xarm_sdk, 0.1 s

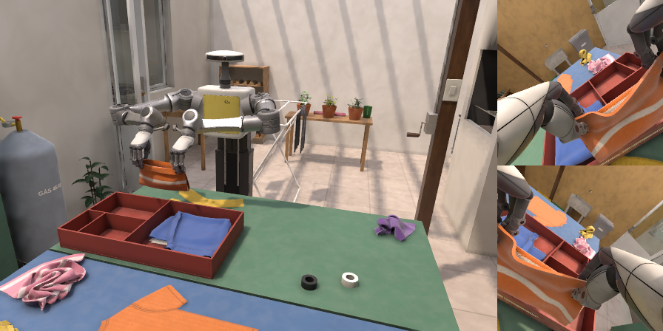R 693 -162 1053, 5 0 -100, 100 -1 5, 5, tips 17 39 134, 20 60 135, 6 60 136, -12 54 132. L 694 16 1053, 5 0 -100, -100 1 -5, 3, tips 17 -39 134, 23 -58 136, 5 -60 137, -12 -52 132. Base. Camera 1973 708 1595, -90 -26 -34, -29 96 2
right.set_servo_cartesian([693.2, -161.5, 1053.3, 176.9, -0.2, 89.7])
right.set_gripper_position(39)
right.move_thumb(16.7, 39.2, 133.6)
right.move_index(19.6, 60.3, 135.5)
right.move_middle(6.3, 59.8, 135.8)
right.move_ring(-11.7, 54.1, 131.8)
left.set_servo_cartesian([694.0, 16.4, 1053.3, -176.9, 0.0, -90.3])
left.set_gripper_position(26)
left.move_thumb(16.7, -39.3, 134.1)
left.move_index(22.9, -57.9, 135.9)
left.move_middle(5.4, -59.5, 137.0)
left.move_ring(-11.5, -51.7, 131.9)
base.move(0.0, 0.0, 0.0)

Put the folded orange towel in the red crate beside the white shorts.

right.set_servo_cartesian([693.2, -162.0, 1053.4, 176.8, 0.0, 89.8])
right.set_gripper_position(0)
right.move_thumb(20.8, 70.6, 119.3)
right.move_index(21.2, 39.2, 126.2)
right.move_middle(5.8, 48.5, 130.7)
right.move_ring(-11.6, 52.4, 131.0)
left.set_servo_cartesian([694.1, 17.2, 1053.1, -176.9, 0.0, -90.2])
left.set_gripper_position(0)
left.move_thumb(20.7, -73.4, 118.0)
left.move_index(21.0, -37.6, 126.8)
left.move_middle(5.4, -45.2, 129.9)
left.move_ring(-11.5, -51.4, 131.7)
base.move(6.6, -42.6, 0.0)
